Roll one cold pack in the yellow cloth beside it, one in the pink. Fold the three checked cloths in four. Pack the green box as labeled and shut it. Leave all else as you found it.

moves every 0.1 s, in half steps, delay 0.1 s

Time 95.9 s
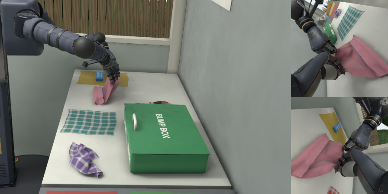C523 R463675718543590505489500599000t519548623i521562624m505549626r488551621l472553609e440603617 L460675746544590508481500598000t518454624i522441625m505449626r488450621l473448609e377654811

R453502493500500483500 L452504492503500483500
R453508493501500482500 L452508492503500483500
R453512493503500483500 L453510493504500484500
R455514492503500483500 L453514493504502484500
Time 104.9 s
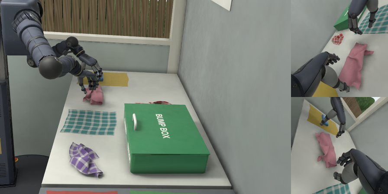C523 R435681692519598504554486583029t515525624i521569626m504569625r487569621l473571609e411618592 L432681742513599503409511539090t515506625i521401626m504401626r487401622l473404606e339675781

R513492462506518520500 L525498480493476518500e564498487
R513492459504518518500 L525498480494474517500e561496487
R513496459501522513500 L524502479497474514500e558494487
R513496462497526508500 L524504476500472511500e554492486
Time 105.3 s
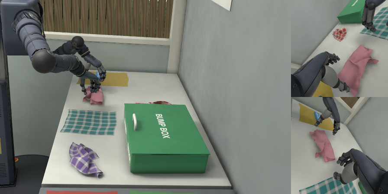C523 R437679683506600506566492575029t515525624i521569626m504569625r487569621l473571609e406610586 L436681738500600500402500521090t515506625i521401626m504401626r487401622l473404606e353675778

R513496462496528507500 L524510476500470511500e549490484
R514496460494528506500 L525516475500472511500e547490484
R513498462496526504500 L523518475500474511500e545490486
R513496465496524504500 L520518477501474510500e541488487
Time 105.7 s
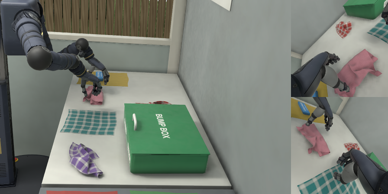C523 R440679675502600502580497560029t515525624i521569626m504569625r487569621l473571609e403606584 L442684732491600499400491500090t515506625i521401626m504401626r487401622l473404606e364673775

R511498472496518504500 L517514483501480507500e528492486
R507498482497514503500 L511510489501486504500
R503500492 L506506494
L501502499
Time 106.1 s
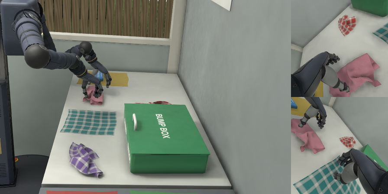C523 R442678670500600500587500549029t515525624i521569626m504569625r487569621l473571609e401604583 L444686729486599498402486487090t515506625i521401626m504401626r487401622l473404606e370671772

R500500500
hold
hold
L501504501
L503510500
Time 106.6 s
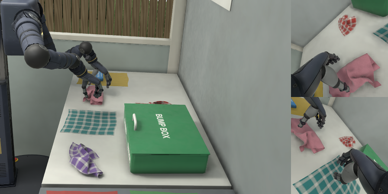C523 R442678669500600500587500549029t515525624i521569626m504569625r487569621l473571609e401604583 L445686729487599499402487487090t515506625i521401626m504401626r487401622l473404606e370671771

L506518500
L507524501
L504526501
L503524500
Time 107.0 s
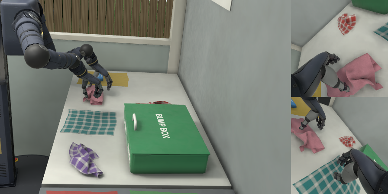C523 R442678669500600500587500549029t515525624i521569626m504569625r487569621l473571609e401604583 L446691729486599499402486487090t515506625i521401626m504401626r487401622l473404606e369671771

L500524500500500497500e493500513
L500522500e496500521
L499520501499500496500e497500523
L499518501499500496500e497500520
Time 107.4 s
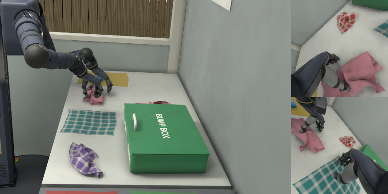C523 R442678669500600500587500549029t515525624i521569626m504569625r487569621l473571609e401604583 L446695729488599499402488487090t515506625i521401626m504401626r487401622l473403606e368672774

L499516501501500496500e494500514
L499514499501500496500
L499510499
L499506501
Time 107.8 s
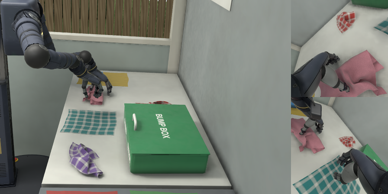C523 R442678669500600500587500549029t515525624i521569626m504569625r487569621l473571609e401604583 L446699729491600499401491487090t515506625i521401626m504401626r487401622l473403606e367672777

L499504501
hold
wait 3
Lt500496500i500504500m500504500r500504500l500505502
hold
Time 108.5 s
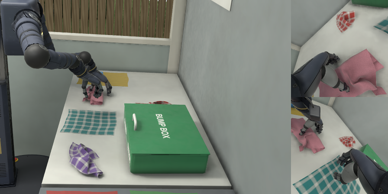C523 R442678669500600500587500549029t515525624i521569626m504569625r487569621l473571609e401604583 L446700729491600499401491487090t515506625i521401626m504401626r487401622l473403606e366672777

Li500504500m500504500r500504500l499505502
Lt500497500i500504500m500505500r500504500l499506501
Lt500497500i500504500r500504500l499504500
Lt500497500i500504500m500505500r500504500l500502500
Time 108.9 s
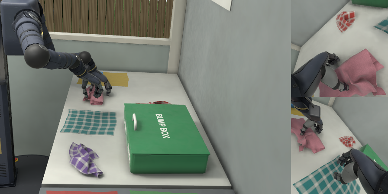C523 R442678669500600500587500549029t515525624i521569626m504569625r487569621l473571609e401604583 L446700729491600499401491487081t515502625i521406626m504406626r487405622l473412610e366672777

Lt500497500i500504500m500505500r500504500l499498499
Lt500497500i500504500m500505500r500505500l499497498
Lt500497500i500504500m500505500l499497498
Lt500496500i500504500m500505500r500505500l499492498
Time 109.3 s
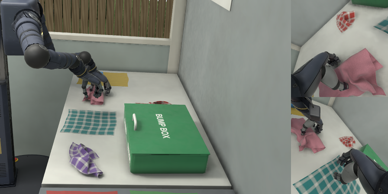C523 R442678669500600500587500549029t515525624i521569626m504569625r487569621l473571609e401604583 L446700729491600499401491487072t515499625i521411626m504412626r487411622l473417611e366672777

Li500504500m500505500r500505500
Lt500496500i500504500m500505500r500505500
Lt500496500i500504500m500505500r500505500
Li500504500m500505500r500505500
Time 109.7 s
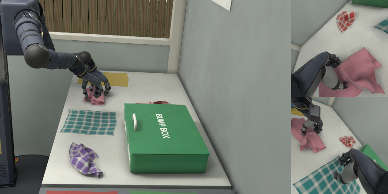C523 R442678669500600500587500549029t515525624i521569626m504569625r487569621l473571609e401604583 L446700729491600499401491487063t515496625i521416626m504418626r487417622l473410609e366672777

Lt500496500i500505500m500506500r500505500
Lt500496500i500505500m500506500r500505500
Lt500496500i500505500m500506500r500505500
Lt500495500i500506500m500506500r500505500
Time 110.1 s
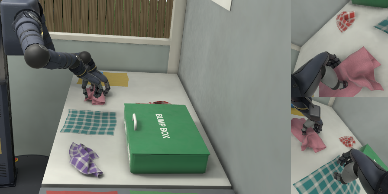C523 R442678669500600500587500549029t515525624i521569626m504569625r487569621l473571609e401604583 L446700729491600499401491487055t515493625i521422626m504425626r487424622l472410609e366672777

Li500506500m500507499r500505500
Lt500495500i500506500m500507499r500506500
Lt500499500i500506500m500507499r500506500
L500498500t500499500i500507500m500507499r500506500
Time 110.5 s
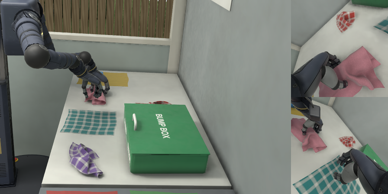C523 R442678669500600500587500549029t515525624i521569626m504569625r487569621l473571609e401604583 L446700729491600499401491487051t515493625i521427626m504428626r487428622l472410609e366672777

Lt499499500i500508499m501507499r500506499
Lt499498500i500508499m501507499r500507499
Lt499498500i500508499m500507499r500506499
Lt499497500m500507499r500506500
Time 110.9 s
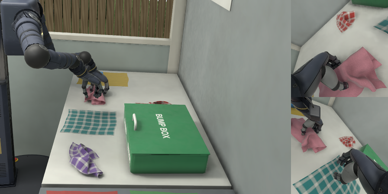C523 R442678669500600500587500549029t515525624i521569626m504569625r487569621l473571609e401604583 L446700729491600499401491487051t516498624i521432626m504433626r487434622l472410609e366672777

Lt500497500i500507499m500507499r500506500
Li500507499m500507499r500506500
Lt499497500i500508499m500508498r500507499
Li500503499m500503498
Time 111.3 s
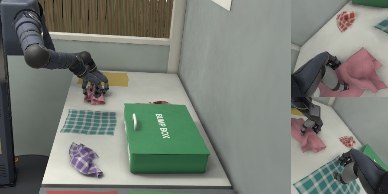C523 R442678669500600500587500549029t515525624i521569626m504569625r487569621l473571609e401604583 L446699729491600499401491487050t517501624i521435626m504437627r487438623l472410609e366672777

Lt498487501i500507498m501505498
Lt499477500i500511496m501507497r501505498
Lt499471499i499514495m501508496r501506498l501501500
hold
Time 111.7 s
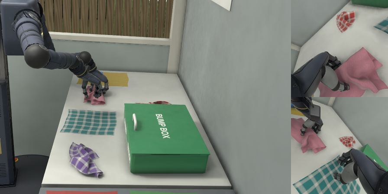C523 R442678669500600500587500549029t515525624i521569626m504569625r487569621l473571609e401604583 L446699729491600499401491487050t517502624i521436626m504438626r487439623l472410609e366672777

hold
Ll500501500
hold
Ll500502500
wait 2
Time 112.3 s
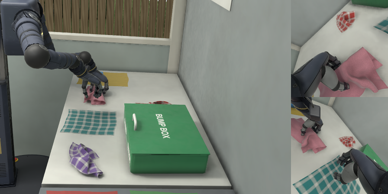C523 R442678669500600500587500549029t515525624i521569626m504569625r487569621l473571609e401604583 L446699729491600499401491487049t518501624i520436626m504438626r487439623l472413609e366672777

Ll500501500
hold
Ll500501500
Ll501501500
hold
Ll500501500
Ll500501500
hold
Ll500501500
hold
hold
Ll500501500
hold
hold
Ll501501500
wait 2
Ll500501500
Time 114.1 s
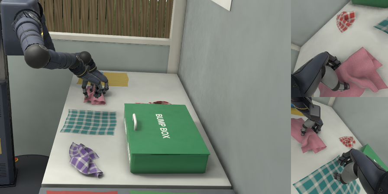C523 R442678669500600500587500549029t515525624i521569626m504569625r487569621l473571609e401604583 L446699729491600499401491487049t518500624i520436626m504437626r487439623l472419609e366672777

hold
hold
Ll500501500
hold
hold
Ll500501500
hold
hold
Ll500501500
hold
hold
Ll500501500
hold
hold
Ll501501500
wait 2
Ll500501500
L500498500
L500492500
L500484500l500501500
L501476501m500509497
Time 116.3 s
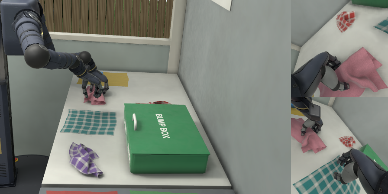C523 R442678669500600500587500549029t515525624i521569626m504569625r487569621l473571609e401604583 L446699729491600499401491487049t518500624i520436626m504437626r487439623l472423609e367672777

L501470501
L504466501l501501500
L504466501
L506468503500500497500
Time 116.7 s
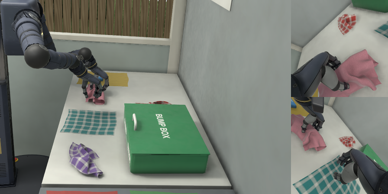C523 R442678669500600500587500549029t515525624i521569626m504569625r487569621l473571609e401604583 L446693729491600499401491487049t518500624i520435626m504437626r487439623l472423609e369671776

L508470503500500494500l500501500
L517472508501500487500
L525472514503502480500
L540472523503504475500l500501500
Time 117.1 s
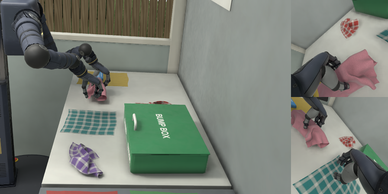C523 R442678669500600500587500549029t515525624i521569626m504569625r487569621l473571609e401604583 L449687730496600499401496487049t518500624i520435626m504437626r487439623l472424609e371670776

L554474528503502472500e516488538
L566476532503502472500e531476554
L572480535503502475500l501501500e531474551
L576480537503502475500
